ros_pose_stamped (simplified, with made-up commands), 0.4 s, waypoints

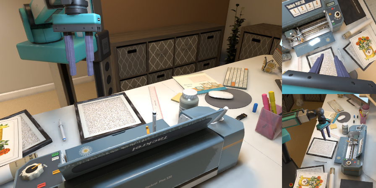R 436 468 242, 22 4 -98, 20 -98 0, 45. Camera 919 827 473, -83 -29 -49, -31 95 -3
pose: {position: {x: 0.4357, y: 0.4678, z: 0.2424}, orientation: {x: -0.989, y: -0.098, z: -0.111, w: 0.010}}
gripper: {position: 0.0449}

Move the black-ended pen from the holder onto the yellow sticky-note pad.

pose: {position: {x: 0.4336, y: 0.5716, z: 0.2147}, orientation: {x: -0.930, y: -0.233, z: -0.275, w: 0.069}}
gripper: {position: 0.0361}
